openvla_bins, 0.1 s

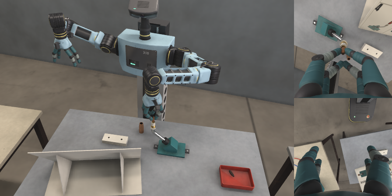R -433 -203 1259, -1 77 63, 94 23 -27, 112, tips 19 -66 131, 19 66 131, -19 66 131, -19 -66 131. L 26 81 1104, 2 77 64, -96 18 -19, 3, tips 19 10 130, 19 -10 130, -19 -4 130, -19 6 130. Base. Camera 972, 1 -77 -63

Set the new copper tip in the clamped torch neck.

128 128 128 128 128 128 255 128 128 128 128 128 128 128 128 128 128 128 128 130 129 127 128 163 157 0 128 128 128 128 128 128 128 128 128 128 128 128 128 128 128
